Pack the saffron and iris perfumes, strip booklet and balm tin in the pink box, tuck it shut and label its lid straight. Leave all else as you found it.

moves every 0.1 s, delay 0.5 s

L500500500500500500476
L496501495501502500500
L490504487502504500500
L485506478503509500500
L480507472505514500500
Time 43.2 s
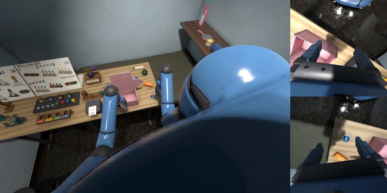C560 R534682368500600500420500440094e535647292 L453680327500600500420500440094e450639249 E463560

L477505468506516501500
R500499499 L476502465506517501500
L476499462506517502500
L476497460506517503500
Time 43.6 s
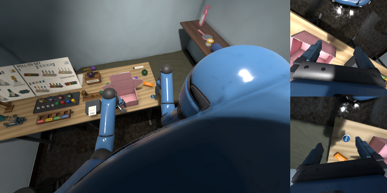C560 R534682368500600500420500440094e535647292 L450681323500600502417501444089e449641245 E463560

L476495459506517503500
L475493458506517503500
L475493457506516503500
L476494457505514503500
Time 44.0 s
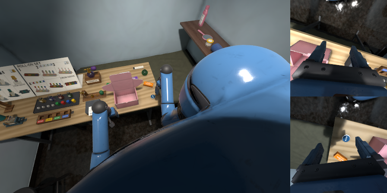C560 R534682368500600500420500440094e535647292 L440683308501599512406505467070e447647228 E463560

L479495464503509503500
L485496474502504502500
L492498486
L497500495499500500500
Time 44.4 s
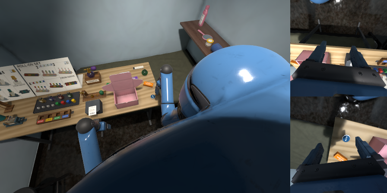C560 R534682368500600500420500440094e535647292 L429680289501598521400503494070e449649207 E463560

hold
hold
hold
E510498
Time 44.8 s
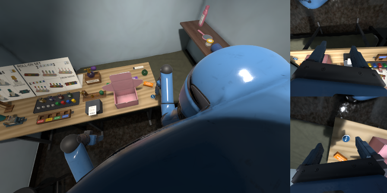C560 R534682368500600500420500440094e535647292 L421678275502596527400500506070e456648194 E463560

E536493
E568486
E596480
E608477
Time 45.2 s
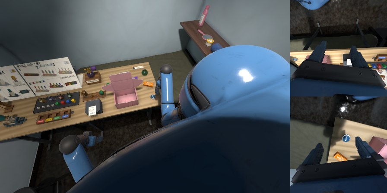C560 R534682368500600500420500440094e535647292 L420678275502597526400500506070e456648194 E463560

E599479
E572485
hold
hold
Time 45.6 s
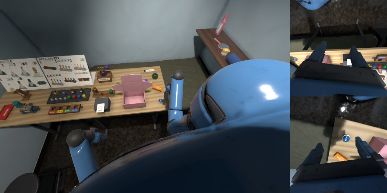C558 R559683359500600500410500456094e546648284 L430679288506597525403500524070e450649202 E473558

hold
hold
hold
hold
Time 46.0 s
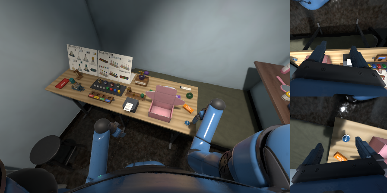C553 R605685324500600500400500494094e564650260 L459681309515597521420500560070e444651221 E496553

hold
R500502500 L500502500
R500509500e500509500 L500509500e500509500
R500517500e500518500 L500517500e500518500
R500522500e500522500 L500522500e500521499
R500522500e500520500 L500522500e500520499
R500519500e500520500 L500519500e500520500
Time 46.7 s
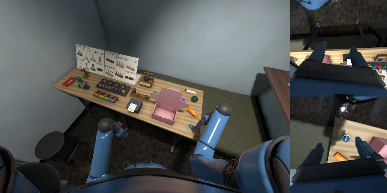C553 R608685320500600500400500498094e565650257 L461681310516597520422500562070e444651223 E498552

R500513500e501517501 L500513500e500518501
hold
hold
hold
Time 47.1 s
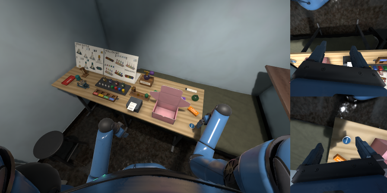C553 R608686320500600500400500498094e565650257 L461682310516597520422500562070e444651223 E498552

hold
hold
hold
B500496502
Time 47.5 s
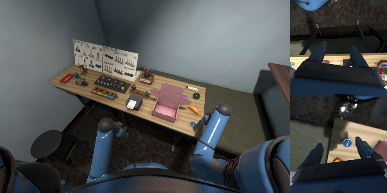C553 R608685320500600500400500498094e565650257 L461681310516597520422500562070e444651223 E498552

B500490505
B500483509
B501477512
B501471514
B501466517
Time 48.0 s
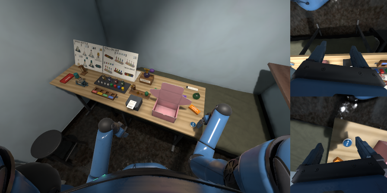C553 R608685320500600500400500498094e565650257 L461681310516597520422500562070e444651223 E498552

B501461520
B501457522
B501453524
B502450526
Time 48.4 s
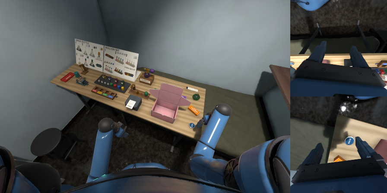C553 R609685320500600500400500498094e566650258 L462681310516597520422500562070e445651223 E498552

B502447528
B502445529
B502444529
B502443529
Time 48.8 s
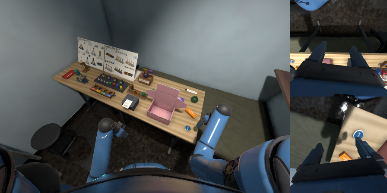C553 R609685320500600500400500498094e565650257 L462681310516597520422500562070e444651223 E498552

B502443529
B502444529
B502445528
B502448527
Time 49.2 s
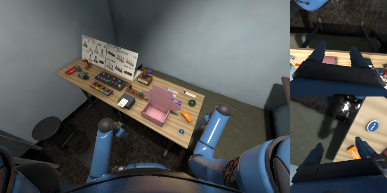C553 R608685320500600500400500498094e565650258 L462681310516597520422500562070e444651223 E498552

B502450526
B502453524
B501458522
B501463519
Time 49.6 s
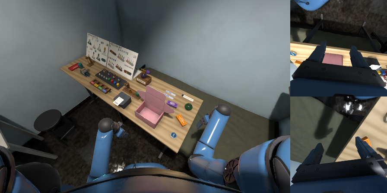C553 R608685320500600500400500498094e565650258 L461681310516597520422500562070e444651223 E498552

B501467517
B501472514
B500479511
B500485508
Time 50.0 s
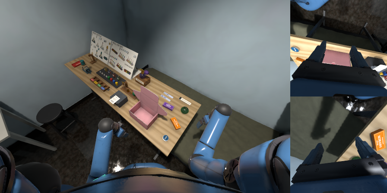C553 R608685320500600500400500498094e565650257 L461681310516597520422500562070e443651223 E498552

B500491505
hold
hold
hold
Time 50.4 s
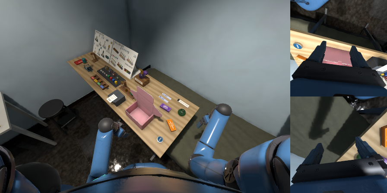C553 R608685320500600500400500498094e564650258 L461681310516597520422500562070e443651223 E498552

hold
hold
R499500500500500500472 L500500500
R489499502503498501500 L493499500
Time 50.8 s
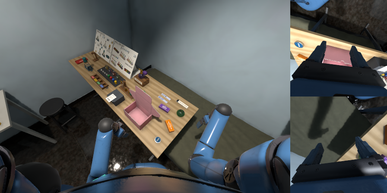C553 R608685320500600500400500498094e564650257 L461681310516597520422500562070e443651223 E498552

R476497504505496501500 L484499499
R462495507508494501500 L474499498
R451495510510493502500 L468499499
R447497510509493502500 L473499499
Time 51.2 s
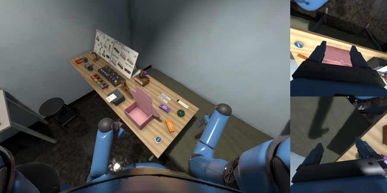C553 R609685320500600500400500498094e565650257 L462681310516597520422500562070e444651223 E498552

R446499510508494502500 L482499499
R446500511508494502500 L492499500
R446502511508494501500
R447506510507495501500
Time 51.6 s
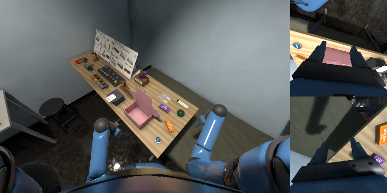C553 R598684322499600507400499492066e560651253 L455681310516597520422500562070e445651222 E498552

R450511509506496501500
R463521507504498501500
R479528504502499501500
R491525502
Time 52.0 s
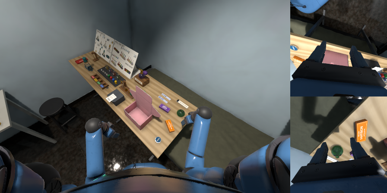C553 R574683327495598520402499482066e554652244 L446680309517597520422500562070e448651223 E498552

R498516501
R500508500
hold
hold
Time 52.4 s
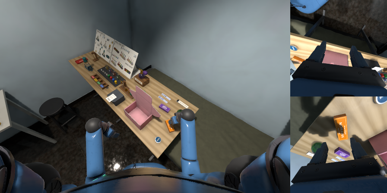C553 R554689331494596528403501476066e553652238 L446680310516597520422500562070e448651223 E498552

hold
R500506500
R500513500
R499519500
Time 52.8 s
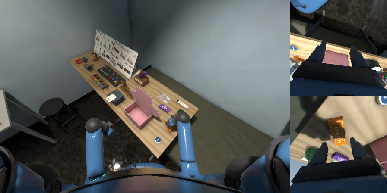C553 R551696331493596528403500476066e553652236 L446680310516597520422500562070e447651223 E498552

R499522500
R500519500500501500500
R500514500
R500509499
